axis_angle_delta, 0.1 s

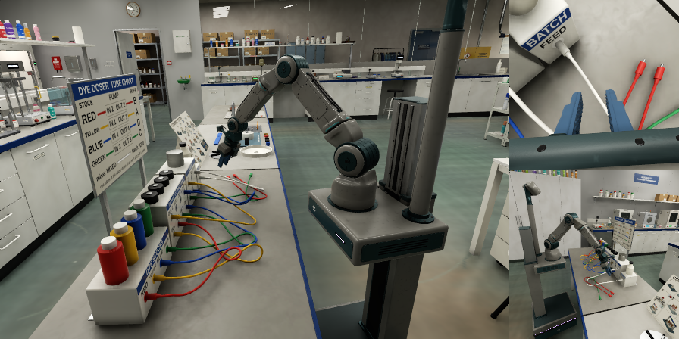R 443 -514 127, 30 -34 -89, -75 -66 0, 28. Base. Camera 581 835 599, -20 -91 -35, -97 22 -3

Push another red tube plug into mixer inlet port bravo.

position: -3.2 -5.3 -2.6; rotation: 0.00 0.00 -1.00 11.5
base: 0.0 0.0 0.0
